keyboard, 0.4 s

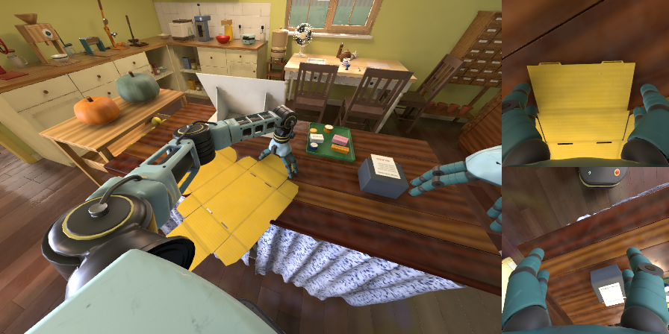R 435 307 199, 0 100 0, -78 0 63, 112, tips 19 -66 131, 19 66 131, -19 66 131, -19 -66 131. L 114 505 510, 1 100 -1, 71 -2 -70, 112, tips 19 80 122, 19 -80 122, -19 -81 122, -19 80 122. Base. Head 39 45. Camera 1414, 0 71 70, 100 0 0

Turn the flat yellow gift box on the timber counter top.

L> a1 f7 w2 q1 l1 thumb 0 -5 4 index 0 5 4 middle 0 6 4 ring 0 -6 4
